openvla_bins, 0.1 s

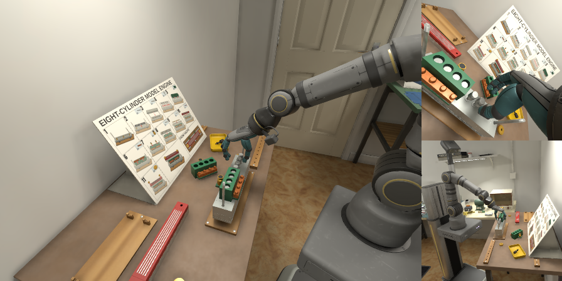R 77 51 641, 1 84 54, -93 -20 32, 38, tips 12 14 104, 21 65 106, 6 65 105. Base. Camera 521, -1 -84 -54

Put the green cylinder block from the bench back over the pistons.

115 123 137 128 140 136 147 128 123 128 127 133 128 128 132 128 128 128 128
